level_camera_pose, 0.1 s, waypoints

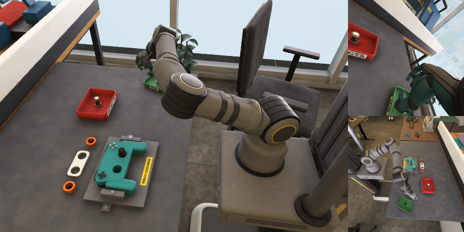R -104 596 847, 1 100 -1, -67 1 74, 19, tips 13 17 90, 14 61 92, 5 36 62. Base. Camera 1560, 1 70 72, 100 -1 0
R474649462501600499433501574019t500500500i500500500m500500500 B500500500

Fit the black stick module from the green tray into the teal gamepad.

R483649467500600500498500600019 B501499500
